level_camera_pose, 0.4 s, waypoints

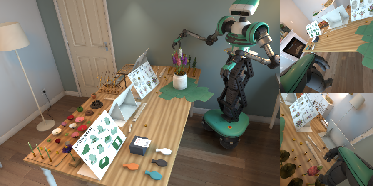R 397 849 2546, 1 100 -1, -100 1 -10, 48, tips 15 16 125, 24 78 126, 6 78 126, -10 40 66, -21 39 60. L 671 827 1612, 0 100 0, 94 0 35, 28, tips 15 -25 124, 24 -68 126, 6 -69 125, -10 -40 66, -21 -39 60. Base. Camera 1152, -4 50 87, 100 9 0
R599712887501600499400501490048t500500500i500500500m500500500r500500500l500500500 L668707653500600500594500535028t500500500i500500500m500500500r500500500l500500500 B500500500

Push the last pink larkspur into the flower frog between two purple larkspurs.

R599727886501600500400501490048m500501500 Lr500499500
